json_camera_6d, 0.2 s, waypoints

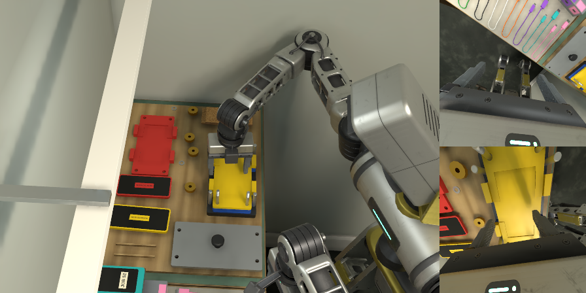R 23 59 1533, -4 64 76, 100 -3 8, 80. L 123 295 1104, -4 64 76, -31 -73 60, 110. Base. Camera 2103, 4 -65 -76
{"right": {"position": [0.023, 0.059, 1.533], "rotation": [-0.071, -0.765, 0.640, 0.997, -0.028, 0.077], "gripper": 0.080}, "left": {"position": [0.123, 0.295, 1.104], "rotation": [-0.949, 0.215, -0.231, -0.313, -0.733, 0.603], "gripper": 0.110}, "base": [0.000, 0.000, 0.000]}

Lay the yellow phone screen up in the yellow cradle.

{"right": {"position": [-0.021, 0.074, 1.513], "rotation": [-0.343, -0.727, 0.595, 0.939, -0.239, 0.249], "gripper": 0.080}, "left": {"position": [0.123, 0.294, 1.104], "rotation": [-0.949, 0.215, -0.231, -0.313, -0.733, 0.603], "gripper": 0.110}, "base": [0.000, 0.000, 0.000]}
